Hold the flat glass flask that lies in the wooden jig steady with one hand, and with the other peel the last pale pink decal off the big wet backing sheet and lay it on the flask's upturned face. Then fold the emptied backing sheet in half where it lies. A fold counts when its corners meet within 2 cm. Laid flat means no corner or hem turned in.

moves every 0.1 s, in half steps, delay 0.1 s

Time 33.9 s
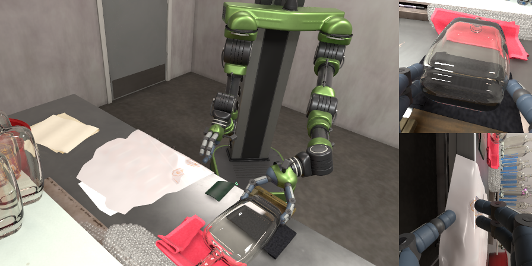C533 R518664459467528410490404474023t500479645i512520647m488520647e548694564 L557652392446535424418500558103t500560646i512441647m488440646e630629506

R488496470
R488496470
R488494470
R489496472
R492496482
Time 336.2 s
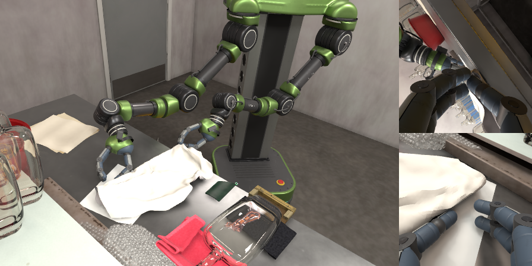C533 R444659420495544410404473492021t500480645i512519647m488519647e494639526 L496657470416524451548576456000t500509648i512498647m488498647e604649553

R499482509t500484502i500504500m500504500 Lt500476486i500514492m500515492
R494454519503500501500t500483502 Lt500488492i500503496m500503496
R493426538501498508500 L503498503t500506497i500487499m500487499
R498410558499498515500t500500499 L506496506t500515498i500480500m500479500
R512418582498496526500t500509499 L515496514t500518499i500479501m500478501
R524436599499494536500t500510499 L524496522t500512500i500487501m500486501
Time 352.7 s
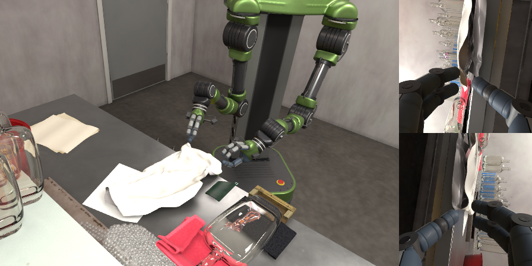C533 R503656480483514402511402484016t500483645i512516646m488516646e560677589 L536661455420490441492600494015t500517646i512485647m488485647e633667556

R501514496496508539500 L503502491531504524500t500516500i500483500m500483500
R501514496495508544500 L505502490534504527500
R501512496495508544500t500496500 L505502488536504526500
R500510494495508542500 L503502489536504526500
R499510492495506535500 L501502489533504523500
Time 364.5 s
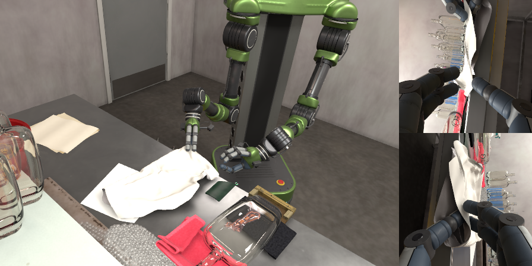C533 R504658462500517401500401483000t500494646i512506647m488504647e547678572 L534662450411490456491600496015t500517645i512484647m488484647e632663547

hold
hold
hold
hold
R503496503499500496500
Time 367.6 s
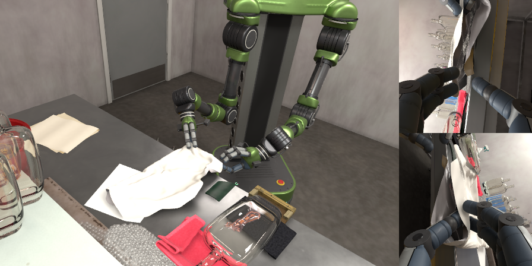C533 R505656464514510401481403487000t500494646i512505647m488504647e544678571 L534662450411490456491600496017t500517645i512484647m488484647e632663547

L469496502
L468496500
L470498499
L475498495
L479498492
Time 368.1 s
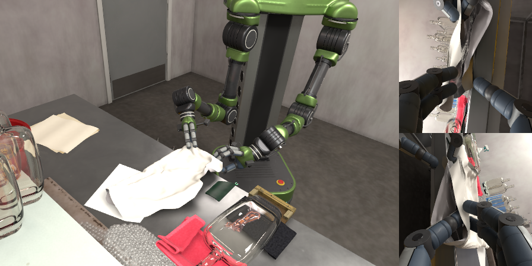C533 R505656464514510401481403487000t500494646i512505647m488504647e544678571 L527662450411490456491599496019t500519645i512482647m488483647e628660545

L480498492
L480498492
L480496492m500499499
L482498491
L487498494m500499500
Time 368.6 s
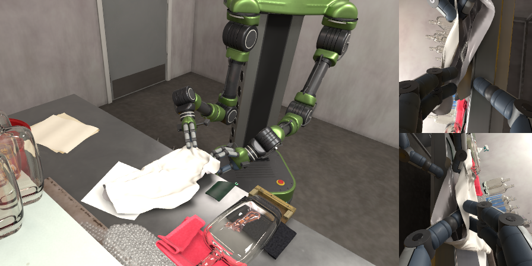C533 R505656464514510401481403487000t500494646i512505648m488504647e544678571 L523662448411490456491599496019t500519645i512482647m488483646e626658543

hold
hold
hold
Li500499500
hold
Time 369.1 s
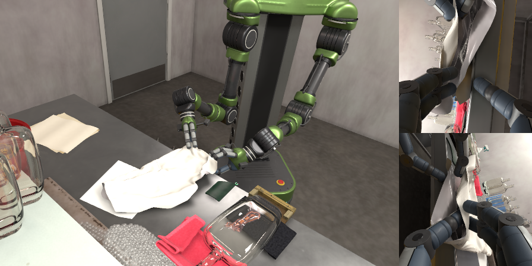C533 R505656464514510401481403487000t500494646i512505648m488504647e544678571 L522662447411490456491600496020t500519645i512482647m488482647e624656542

hold
hold
hold
hold
hold
hold
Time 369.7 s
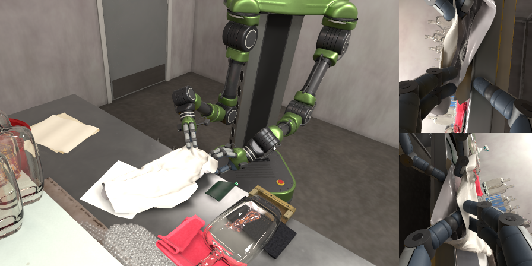C533 R505656464514510401481403487000t500494646i512505648m488504647e544678571 L522662447411490456491600496020t500519645i512482647m488482647e624656542

L501498502t500495500i500505500m500505500
hold
L500500500t500495500i500505500m500506500
Lt500495500i500505500m500506500
Lt500495500i500505500m500506500
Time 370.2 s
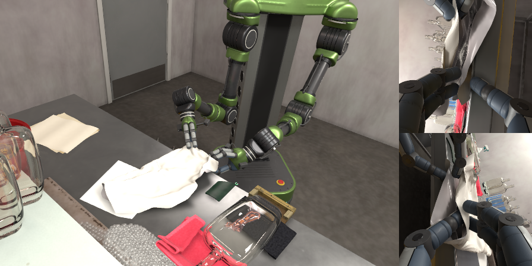C533 R505656464514510401481403487000t500494646i512505647m488504647e544678571 L522662447411490456491600496010t500514645i512487647m488487647e624656542

Lt500495500i500505500m500506500
Lt500495500i500505500m500506500
Lt500495500i500505500m500506500
Lt500495500i500505500m500506500
Lt500494500i500506500m500506500
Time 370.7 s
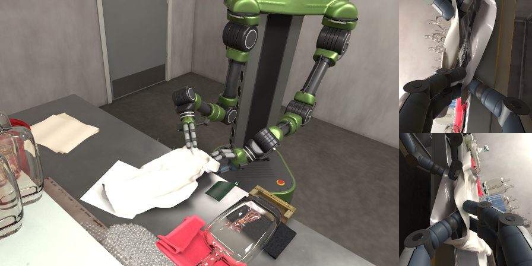C533 R505656464514510401481403487000t500494646i512505647m488504647e544678571 L522662447411490456491600496000t500508646i512493647m488494647e624656542

L506498504t500494499i500507499m500505499
L509500508t500492496i500507497m500508496
L513502508t500486493i500511495m500513494
L514502510t500481490i500515493m500517492
L513500508i500514493
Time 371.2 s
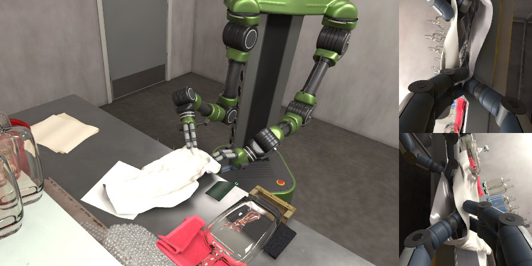C533 R505656464514510401481403487000t500494646i512505647m488504647e544678571 L523663447411490456491600496000t500506646i512496647m488496648e625657542

L513500508
hold
L506500506
hold
hold
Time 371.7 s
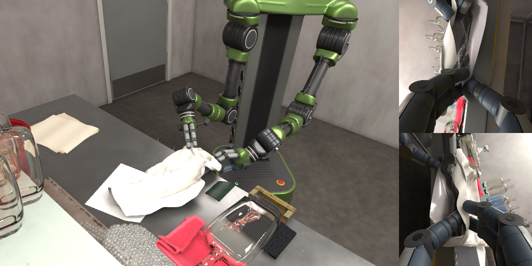C533 R505656464514510402481403487000t500494646i512505647m488504647e544678571 L525663448411490456491600496000t500506646i512497647m488496648e626658544

hold
hold
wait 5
R499498504501502504500 L502498499
R496500508502502506500 L504498499
R495502510501502510500 L506498498
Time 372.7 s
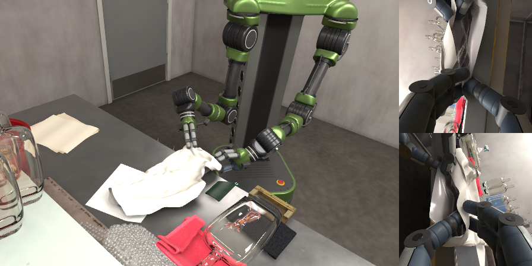C533 R505656464514510401482403487000t500494646i512505647m488504647e544678571 L525663448411490456491600496000t500506646i512497647m488496648e626658544

R493502511501502510500 L506498498
R490502509499504511500 L506498498
R490502509501504510500 L507498496
R490502509501504510500
R491502511501504510500 L507498496
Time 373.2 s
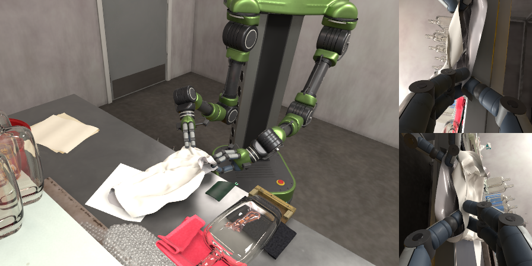C533 R503657465511512401488402487000t500494646i512505647m488504647e545678572 L525663448411490456491600496000t500506646i512497647m488496648e626658543

R491502511501504510500 L508500498
R491502511500504513500 L507500496
R491502511500504513500 L507500496
R491502511501504510500 L509498495
R495502510501502508500
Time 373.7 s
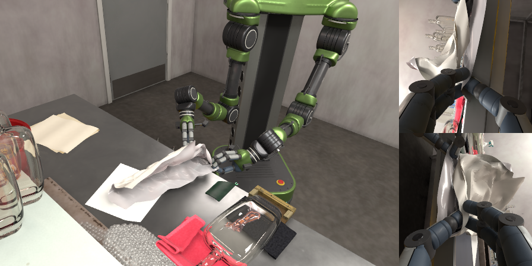C533 R501658467508513401495401487000t500494646i512505647m488504647e547678573 L526663447411490456491600496000t500506646i512497647m488496648e627658543

R496500508
hold
hold
hold
hold
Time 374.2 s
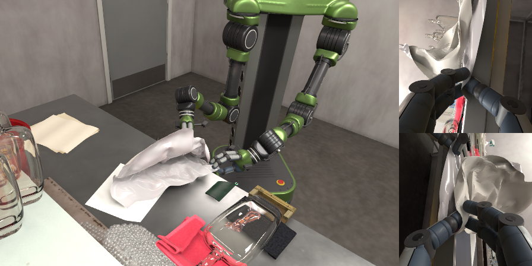C533 R501658468508513401498401487000t500494646i512505647m488504648e547678574 L526663447411490456491600496000t500506646i512497647m488496648e627658543

hold
hold
hold
hold
hold
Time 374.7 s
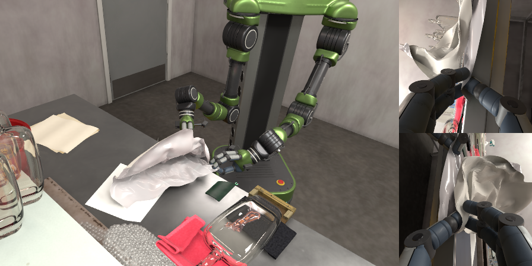C533 R501658468507513401498401487000t500494646i512505647m488504648e547678574 L526663447411490456491600496000t500506646i512497647m488496648e627658543

hold
hold
hold
hold
hold
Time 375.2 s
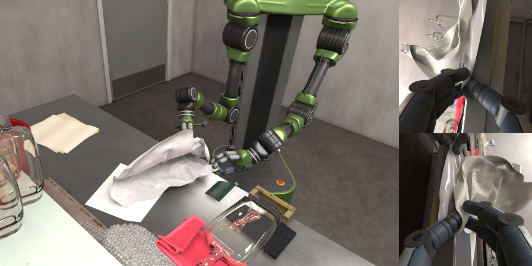C533 R501658468507513401498401487000t500494646i512505647m488504648e547678574 L526663447411490456491600496000t500506646i512497647m488496648e627658543

hold
hold
R503496501499498498500
R506496498499494498500
R507494496499490496500
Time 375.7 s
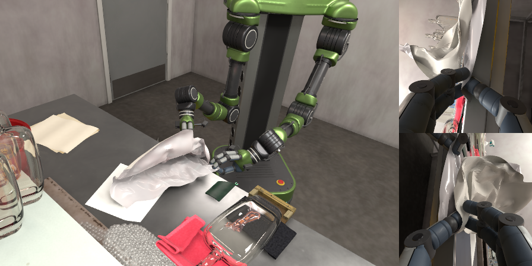C533 R501658468508513401497401487000t500494646i512505647m488504648e547678574 L526663447411490456491600496000t500506646i512497647m488496648e627658543

R508494493499488496500
R508492493499488496500
R510492492499488496500
hold
hold
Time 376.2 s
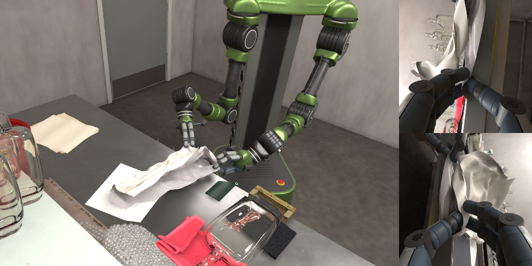C533 R503657466516512402496401487000t500495646i512505647m488504647e545678571 L527663446411490456491600496000t500506646i512497647m488496648e627658543

hold
hold
hold
hold
hold
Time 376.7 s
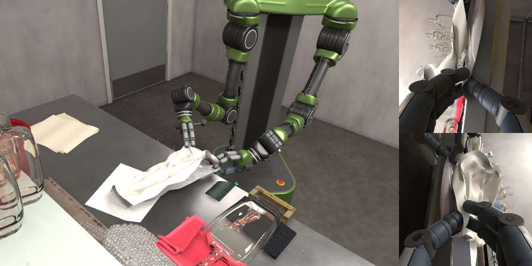C533 R503657466517512402495401487000t500495646i512505647m488504647e544678571 L527663446411490456491600496000t500506646i512497647m488496648e627658543

hold
hold
hold
hold
L501500502t500482491m500515493
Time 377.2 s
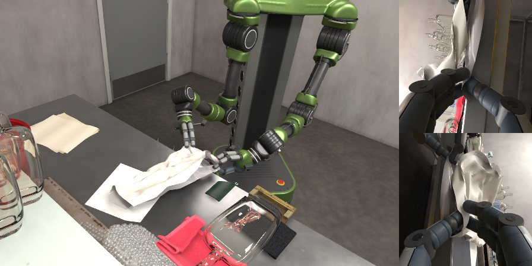C533 R503657466517512402495401487000t500495646i512505647m488504647e544678571 L527663446411490456491600496000t500506646i512497647m488496648e627658543

L501502502t500489494i500507496m500509495
Lt500501497i500496498m500497497
L503500503t500510499i500489499m500489498
L510498505t500512500i500488500m500488499
L518496511t500511501i500489501m500489501
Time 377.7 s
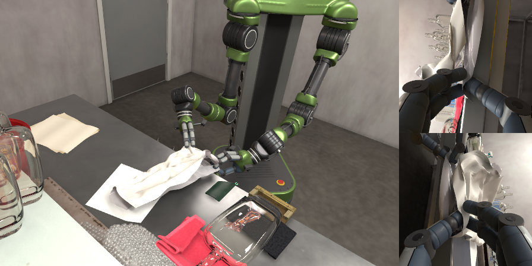C533 R503657466517512402495401487000t500495646i512505647m488504647e544678571 L527664446411490456491600496002t500510645i512491646m488491646e627658543

L523496513t500504501i500495501m500495501
L526496515t500501500i500499500
L526496515t500499500
L528496514
L528494514
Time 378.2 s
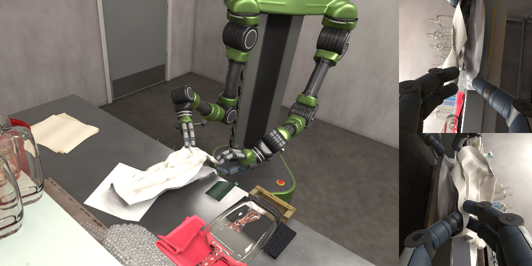C533 R503657466517512402495401487000t500495646i512505647m488504647e544678571 L531663449411490456491600496016t500517646i512484647m488484647e630661545

L528496514
L526498515
L525496513
L518496511
hold
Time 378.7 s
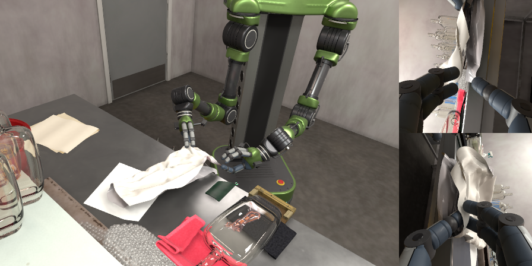C533 R503657466517512402495401487000t500495646i512505648m488504647e544678571 L536663451411490456491600496015t500516646i512484647m488484647e633664548

hold
hold
hold
Rt500515492i500488494m500489494 L517482486501510496500
Rt500505496i500497497m500498497 L531466471503520489500
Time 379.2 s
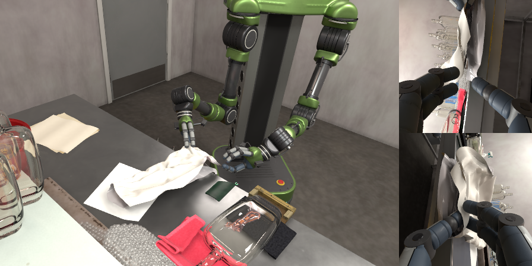C533 R503657466517512402495401487000t500495646i512505648m488504647e544678571 L537663452411490456491600496015t500516646i512484647m488484647e634664549

Rt500493499i500507499m500508499 L544450454505528484500
Rt500489500i500510500m500511500 L546446447506532481500
Rt500488500i500511500m500512500 L536446438506530481500
Ri500506500m500507500 L523450429505528484500
R506498506t500497500 L506456422504524486500
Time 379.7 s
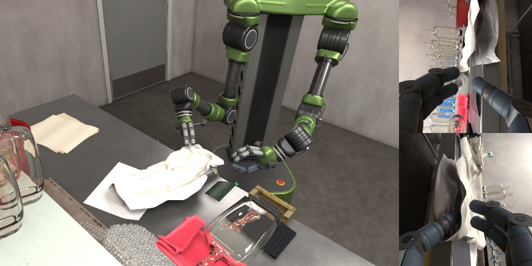C533 R503657466517512402495401487013t500484645i512515647m488514646e544678571 L544654442404502473502600500015t500516646i512484647m488484647e634656536

R511498509 L495464420503520489500
R517498513 L489468422503516489500
R520498515t500501500 L488472432501514491500
R519496519500504500500 L492480456
R519496525501508502500 L497490478501504496500
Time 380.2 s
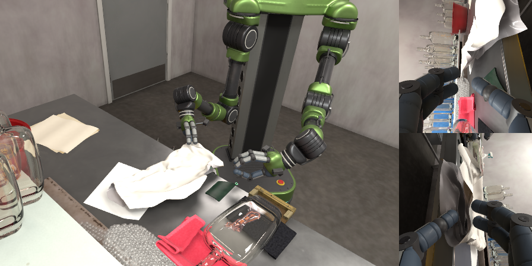C533 R505657467517512402495401487016t500483645i512516646m488516646e546678572 L542648427401509487509600501015t500516646i512484647m488484647e629632515

R518496530499514503500 L501496496
R519494532499516504500
R519496532499516504500
R516496530499516504500
R512496523
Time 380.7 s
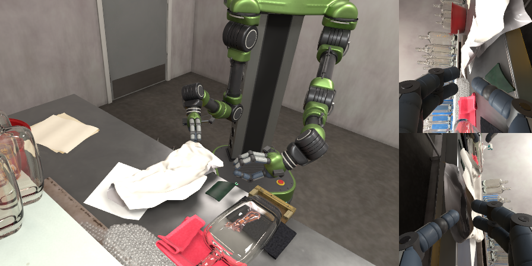C533 R509657473508512401496401487015t500483645i512516646m488516646e552678579 L542647425401510488510599502015t500516646i512484647m488484647e628624512

hold
hold
hold
hold
hold
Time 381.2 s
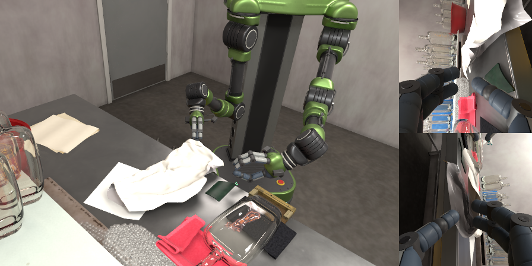C533 R509656475504512401497401488015t500483645i512516646m488516646e556678583 L542647425401511488510599502015t500516646i512484647m488484647e628624512

hold
hold
hold
hold
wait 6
R498474501500504506500 L508506525499494503500t500508500i500493500m500493500
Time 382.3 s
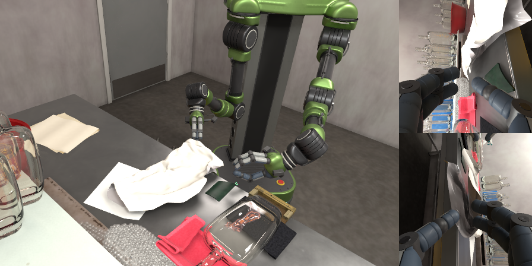C533 R509656475504512401497401488015t500483645i512516646m488516646e556678583 L542647425401511488510599502015t500516646i512484647m488484647e628624512

R493448498501508510500 L514514548498488507500
R489418491501512516500 L521526577497480511500
R486404483502514520500 L525530595497476516500
R484408470506516525500 L520536601497472516500
R485422454509518529500 L511542597495468516500
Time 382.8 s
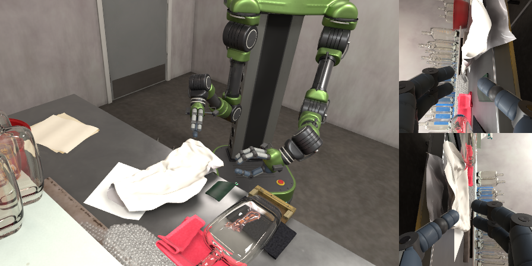C533 R507645473497513401505401487015t500483645i512516646m488516646e551678577 L545651436403505477505600501030t500524646i512478647m488477647e631644524

R486442437511518534500 L496548583493466517500
R487456422512518538500 L481554571493464517500
R489466413515518539500 L473552559493464517500
R489470409515520539500 L471550552494468515500
R491472408515520539500 L479536538495476512500
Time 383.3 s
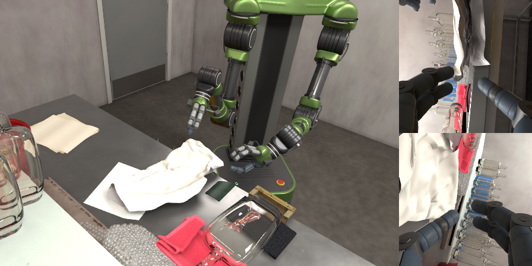C533 R503634459481519404526406476015t500483645i512516646m488516646e541676558 L543661450411494454495600497030t500524646i512477647m488477647e636664548

R490472406515520539500
R490474406515518539500
R490476406515518539500
R492482406516520537500
R496486403520522536500
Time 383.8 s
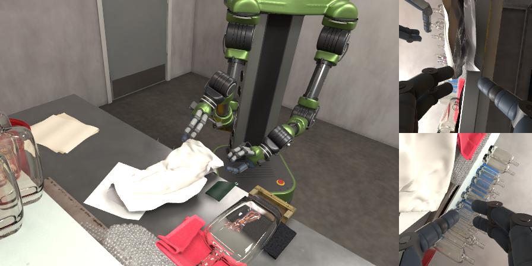C533 R501630440463522410546420462015t500483645i512516646m488516646e541670539 L541665454416490447491599495030t500524646i512477647m488477647e636668555

R499492399521524533500
R503500398524524530500
R504504398524524530500
R506506397526524529500
R506508395526524529500
